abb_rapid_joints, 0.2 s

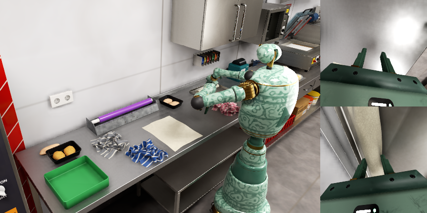R joints 66 16 -56 42 65 -71 -50, 692 -232 41, 46 1 -89, -89 -1 -46, 40. L joints 69 55 -83 128 94 -102 15, 373 214 83, 17 -1 -99, -99 0 -17, 41. Torso joints 454. Base. Camera -732 1691 1105, 64 -59 -48, -67 -75 3
T_ROB_R: MoveAbsJ [65.8,16.0,-56.0,41.5,64.7,-71.1,-49.5], vmax, fine, tool0;
T_ROB_R: g_MoveTo 40.2;
T_ROB_L: MoveAbsJ [68.7,55.0,-83.0,127.8,94.1,-102.4,14.6], vmax, fine, tool0;
T_ROB_L: g_MoveTo 41.3;
Set_torso [454.4];
Set_base [0.0,0.0,0.0];

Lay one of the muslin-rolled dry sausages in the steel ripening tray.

T_ROB_R: MoveAbsJ [66.6,14.9,-56.0,39.5,64.9,-71.6,-49.6], vmax, fine, tool0;
T_ROB_R: g_MoveTo 52.2;
T_ROB_L: MoveAbsJ [68.7,55.1,-83.0,127.8,94.1,-102.3,14.5], vmax, fine, tool0;
Set_base [0.1,-0.1,0.0];
